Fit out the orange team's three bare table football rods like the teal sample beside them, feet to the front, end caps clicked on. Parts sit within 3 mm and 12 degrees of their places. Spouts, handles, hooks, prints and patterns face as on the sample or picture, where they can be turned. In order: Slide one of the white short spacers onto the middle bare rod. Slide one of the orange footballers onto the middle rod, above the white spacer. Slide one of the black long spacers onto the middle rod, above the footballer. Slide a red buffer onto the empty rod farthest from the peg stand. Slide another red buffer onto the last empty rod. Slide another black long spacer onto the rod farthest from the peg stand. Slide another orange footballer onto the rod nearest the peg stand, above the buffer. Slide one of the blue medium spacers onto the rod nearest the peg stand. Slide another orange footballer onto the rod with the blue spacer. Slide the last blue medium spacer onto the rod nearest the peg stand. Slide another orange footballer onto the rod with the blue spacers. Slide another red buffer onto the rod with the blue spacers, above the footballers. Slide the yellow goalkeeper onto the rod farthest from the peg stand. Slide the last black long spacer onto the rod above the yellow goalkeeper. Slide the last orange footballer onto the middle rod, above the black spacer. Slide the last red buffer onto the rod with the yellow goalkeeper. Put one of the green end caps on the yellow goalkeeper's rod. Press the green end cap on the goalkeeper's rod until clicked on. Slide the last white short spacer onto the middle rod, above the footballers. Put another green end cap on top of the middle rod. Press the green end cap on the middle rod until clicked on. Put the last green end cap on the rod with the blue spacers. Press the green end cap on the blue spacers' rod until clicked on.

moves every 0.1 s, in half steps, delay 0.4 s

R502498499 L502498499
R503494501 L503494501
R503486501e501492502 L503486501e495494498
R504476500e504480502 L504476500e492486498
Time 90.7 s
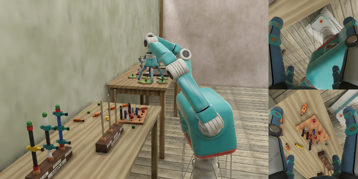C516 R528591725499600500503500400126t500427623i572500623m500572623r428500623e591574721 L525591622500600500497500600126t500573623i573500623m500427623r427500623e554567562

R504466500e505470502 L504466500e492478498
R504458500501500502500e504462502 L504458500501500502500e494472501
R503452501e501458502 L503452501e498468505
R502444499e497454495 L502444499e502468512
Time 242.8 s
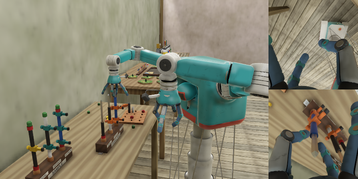C516 R466612626501600499471500404030t500478623i586500617m500522623r415500617e503560689 L529593459500600500408500539030t500522623i596500609m500478623r404500608e596549431

R500478585500538500500i502500498r497500498
R500492597500538500500i501500499
R500498601500538500500
R500498604500538500500
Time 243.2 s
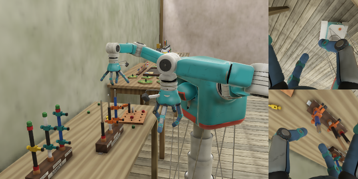C516 R466597634500600499455499410034t500476623i595500609m500524623r405500610e508555692 L529593459500600501408500539030t500522623i596500609m500478623r404500608e596549431

R499498603500538500500
R499498603502538501500r499500499
R500502601502538501500
R500508597500538500500
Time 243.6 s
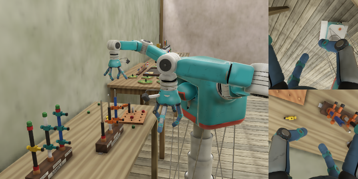C516 R466596655500600499432499427034t500476623i596500608m500524623r405500609e522552701 L529593459500600501408500539030t500522623i596500609m500478623r404500608e596549431

R499518590500538500500
R498532584500538500500
R498546575502536501500
R501562567503538499500
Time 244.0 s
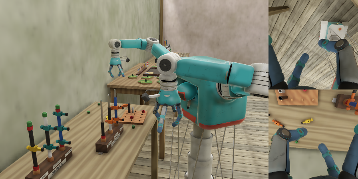C516 R466597677500600499414499449034t500476623i596500608m500524623r405500610e532550706 L529593459500600501408500539030t500522623i596500609m500478623r404500608e596549431

R501574558500538500500
R500580553500538500500
R500584553500538500500
R501586551500536500500
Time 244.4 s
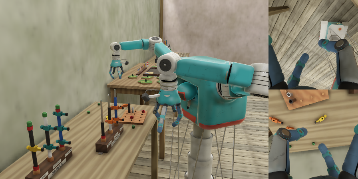C516 R465607693499600500403499475034t500476623i596500608m500524623r405500610e536549707 L529593459500600501408500539030t500522623i596500609m500478623r404500608e596549431

R501586551502538501500
R499586550502538501500
R499586550500538500500
R501586551500536500500
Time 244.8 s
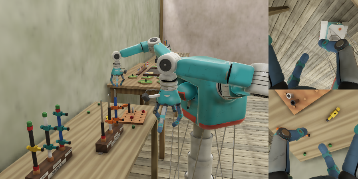C516 R465626705500600500400500502034t500476623i596500608m500524623r405500610e535552707 L529593459500600501408500539030t500522623i596500609m500478623r404500608e596549431

R501586551502538501500e469536494
R501586551502538501500e464542491
R497580549499536502500
R500572544500530500500
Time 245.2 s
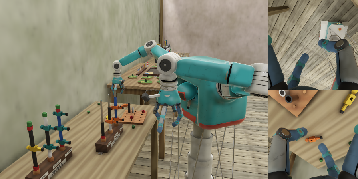C516 R465645716500600500405500530034t500476623i596500608m500524623r405500610e529558707 L529593459500600501408500539030t500522623i596500609m500478623r404500608e596549431

R502554533502524501500
R502528517502514501500
R501508505
hold
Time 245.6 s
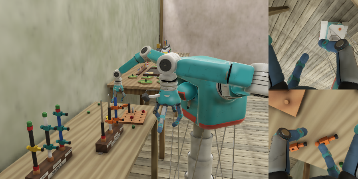C516 R465662726500600500416499554034t500476623i596500608m500524623r405500610e522569705 L529593459500600500408500539030t500522623i596500609m500478623r404500608e596549431

hold
hold
hold
B504500498
B514500492
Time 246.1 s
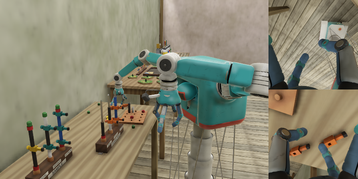C516 R465666729499600501419499559034t500476623i596500608m500524623r405500610e520572705 L529593459500600500408500539030t500522623i596500609m500478623r404500608e596549431

B528500483
B541499474
R496502500 B551499467
B557499463
L500498500 B558498464
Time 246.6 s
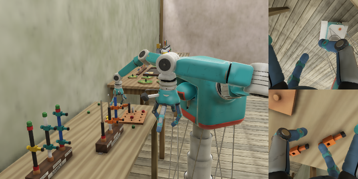C516 R463666729499600501420498560034t500476623i596500608m500524623r405500610e517572704 L525592459499600500408499540030t500522623i596500609m500478623r404500608e587549429

B555497467
B548496474
R502496501 B538495486
R501496498 B525495500
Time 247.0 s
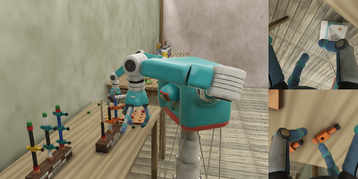C516 R457666734499600501426499567034t500476623i596500608m500524623r405500610e508572704 L492593459500600501413499549030t500522623i596500609m500478623r404500608e550549423

R503496499
L511494499
hold
hold
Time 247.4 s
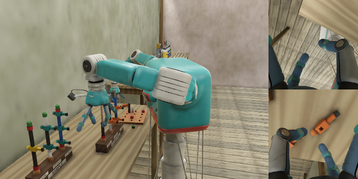C516 R456666740500600501433499574034t500476623i596500608m500524623r405500610e504572705 L462593463500600501418500558030t500522623i596500609m500478623r404500608e522549421

hold
hold
hold
hold
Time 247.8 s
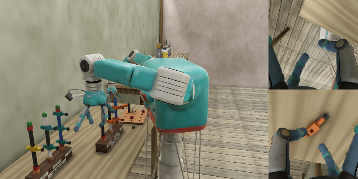C516 R450666738499600501431499572034t500476623i596500608m500524623r405500610e500572704 L464592461500600501417499555030t500522623i596500609m500478623r404500608e525549421

hold
hold
R507516505500502500500 B500500500
R510536508
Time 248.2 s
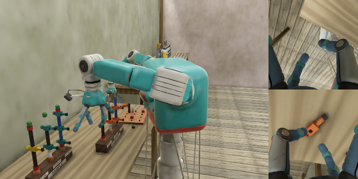C516 R450666737499600501431499572034t500476623i596500608m500524623r405500610e500572704 L464593461500600501417500555030t500522623i596500609m500478623r404500608e525549421

R506552506
R503552503
R504540501
R500526500
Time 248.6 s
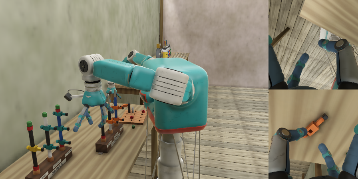C516 R450669738500600501432499573034t500476623i596500608m500524623r405500610e499575703 L464593461500600501417499555030t500522623i596500609m500478623r404500608e524549421

R500512500
R500504500
hold
hold
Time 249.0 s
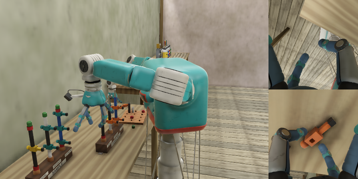C516 R451679739500600501432499573034t500476623i596500608m500524623r405500610e497582702 L464593461500600501417500555030t500522623i596500609m500478623r404500608e525549421

Rt500504500m500496500
Rt500505500m500495500
Rt500505500m500495500
Rt500505500m500495500
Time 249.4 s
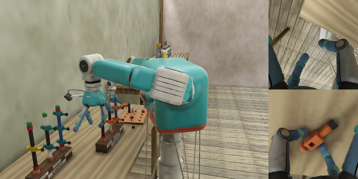C516 R451680739499600501432499573034t500476623i596500608m500524623r405500610e496583702 L464593461500600501417500555030t500522623i596500609m500478623r404500608e525549421

Rt500505500m500495500
Rt500505500m500495500
Rt500505500m500494500
Rt500502499m500497498
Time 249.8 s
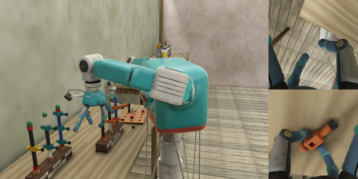C516 R451680739499600501432499573025t500481623i596500608m500520623r405500610e496583702 L464593461500600501417500555030t500522623i596500609m500478623r404500608e525549421

Rt500505497i498500502m500492495r500500499
Rt500508495i495500504m500487493r503500502
R501494498t500509495m500486493r505500504
R501470498i495500504r505500504
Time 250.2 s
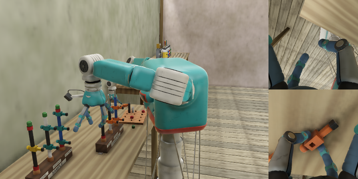C516 R451680739499600501432499573017t500485624i596500608m500516624r405500610e496583702 L464593461500600501417500555030t500522623i596500609m500478623r404500608e525549421

R501444492500496500500i495500504r504500503
R502424471500484500500i495500504m500487494
R505420451500472500500i494500504r502500501
R507428439500466500500i494500504
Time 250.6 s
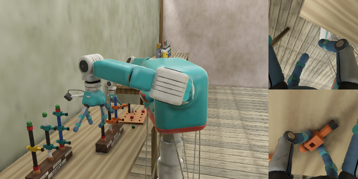C516 R451679738500600501432499573016t500486623i592500612m500515623r411500615e497581703 L464593461500600500417500555030t500522623i596500609m500478623r404500608e525549421

R507440432500464500500i494500504
R506446430498462499500
R506448430498462499500
R506448430498462499500
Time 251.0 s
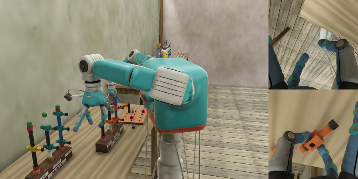C516 R451664731499600502422498563016t500486623i586500617m500515623r416500618e504566705 L464593461500600500417500555030t500522623i596500609m500478623r404500608e525549421

R506448430500462500500
R507448432500462500500
R507448432498462499500
R505448432498462499500
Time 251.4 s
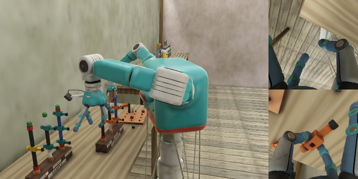C516 R452653716499600501408499538016t500486623i581500620m500515623r419500620e511557705 L464593461500600500417500555030t500522623i596500609m500478623r404500608e525549421

R505450432500462500500
R507450432500462500500
R506448430498462499500
R505448432498464499500
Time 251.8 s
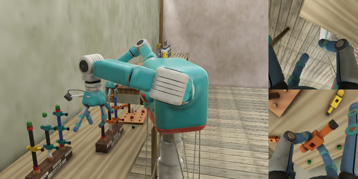C516 R453643701499600501401499511016t500486623i581500620m500515623r419500620e516552704 L464593461500600500417500555030t500522623i596500609m500478623r404500608e525549421

R505448432500462500500
R505450432500462500500
R505450432500462500500
R506448430498462499500
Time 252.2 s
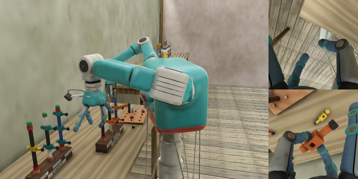C516 R454632686499600500402499482016t500486623i581500620m500515623r419500620e518549704 L464593461500600500417500555030t500522623i596500609m500478623r404500608e525549421

R507450432498464499500
R507450432500464500500
R506448430500462500500
R506448430500462500500
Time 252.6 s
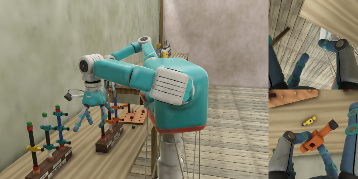C516 R455621671499600501410499455016t500486623i581500620m500515623r419500620e517549703 L464593461500600500417500555030t500522623i596500609m500478623r404500608e525549421

R505448432500462500500
R505448432498462499500e450502487
R506450434498464499500
R505458443500468500500
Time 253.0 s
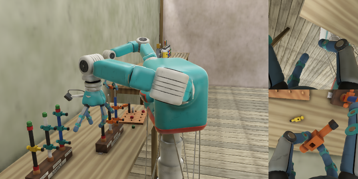C516 R456611656499600500426499433016t500486623i581500620m500515623r419500620e510550703 L464593461500600500417500555030t500522623i596500609m500478623r404500608e525549421

R504468457500476500500
R502480475500486500500
hold
hold
